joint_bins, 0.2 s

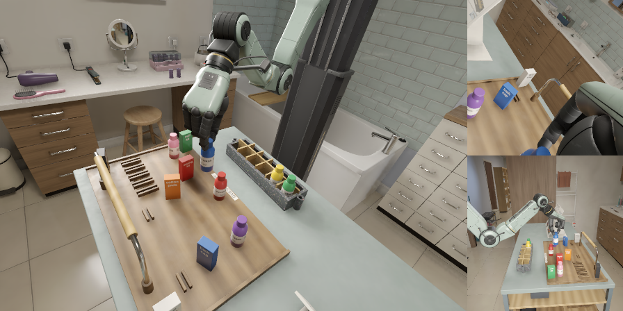R joints -12 25 102 9 -90 -12, 674 177 203, 2 0 -100, 89 45 2, 8, tips 19 36 148, 21 73 150, 8 54 76, -14 52 68. Torso joints 774. Base. Camera 966 550 527, -57 -55 -61, -75 65 12

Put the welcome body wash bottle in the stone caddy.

121 109 159 123 116 136 0 128 128 128 128 128 128 128 128 128 128 128 128 128 128 128 128
